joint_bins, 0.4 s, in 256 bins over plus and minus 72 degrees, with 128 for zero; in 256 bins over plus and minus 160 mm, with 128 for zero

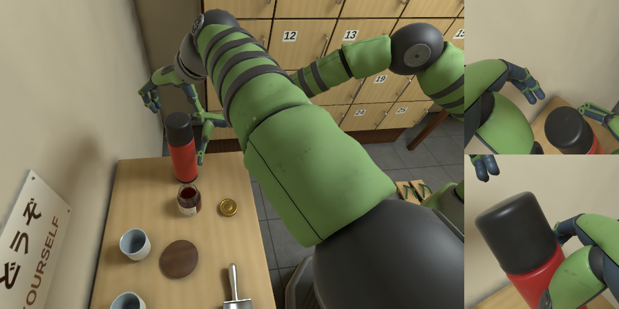R joints -19 66 -6 74 121 28 -88, 805 171 153, 4 85 -53, 99 5 16, 109, tips 14 -21 143, 23 103 144, 7 103 144. L joints 13 45 45 75 99 -62 -114, 797 178 306, 4 -4 -100, -95 -32 -2, 104, tips 15 19 143, 23 -100 144, 6 -100 143. Torso joints 478. Camera 434 467 720, 35 -51 -78, -79 -61 5

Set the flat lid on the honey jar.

132 119 127 136 120 131 133 227 128 132 129 128 124 129 128 127 128 153 105 130 166 115 165 174 225 128 128 128 128 128 128 128 128 128 128
